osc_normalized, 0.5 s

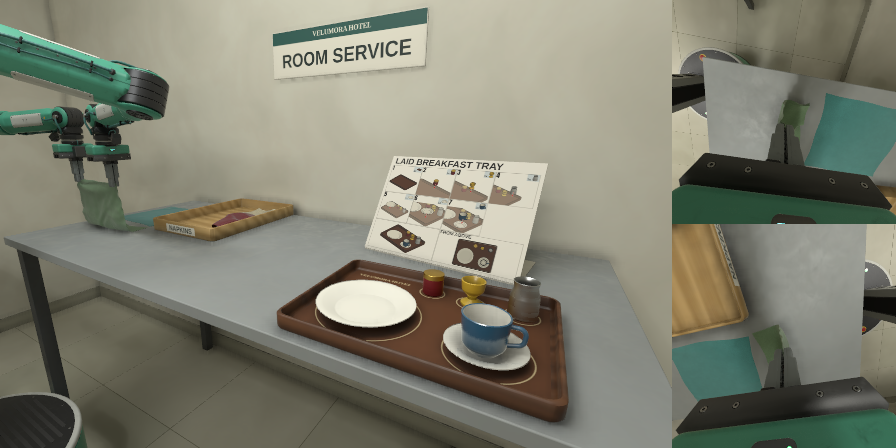R 491 -84 175, 1 0 -100, -100 1 -1, 2. L 492 145 175, 0 0 -100, 100 0 0, 2. Base. Camera -118 -1288 335, 83 49 -25, 51 -86 0

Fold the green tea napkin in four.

[-0.196, -0.002, -0.189, 0.000, 0.000, 0.000, 1.00, -0.198, -0.002, -0.190, 0.000, 0.000, 0.000, 1.00, 0.000, 0.000, 0.000]
